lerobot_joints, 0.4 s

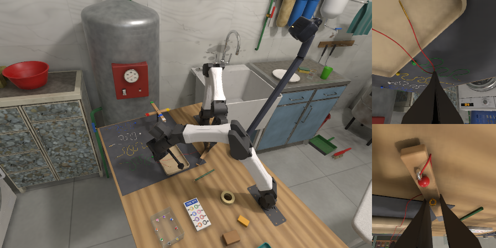R joints 74 -14 141 30 110 32, 165 -74 21, 43 25 -87, -59 80 -7, 17. L joints 42 41 69 34 83 -17, 462 -78 52, 34 -48 -81, 87 50 7, 0. Camera 665 566 854, -37 -68 -64, -91 41 8
{"right_j1.pos": 73.7, "right_j2.pos": -13.8, "right_j3.pos": 141.2, "right_j4.pos": 30.0, "right_j5.pos": 110.4, "right_j6.pos": 32.1, "right_grip.pos": 22, "left_j1.pos": 42.4, "left_j2.pos": 40.7, "left_j3.pos": 69.5, "left_j4.pos": 34.2, "left_j5.pos": 82.9, "left_j6.pos": -16.9, "left_grip.pos": 0}

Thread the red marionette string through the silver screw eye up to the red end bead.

{"right_j1.pos": 73.7, "right_j2.pos": -13.8, "right_j3.pos": 141.2, "right_j4.pos": 30.0, "right_j5.pos": 110.4, "right_j6.pos": 32.1, "right_grip.pos": 9, "left_j1.pos": 41.1, "left_j2.pos": 43.7, "left_j3.pos": 64.0, "left_j4.pos": 36.2, "left_j5.pos": 82.3, "left_j6.pos": -17.1, "left_grip.pos": 0}
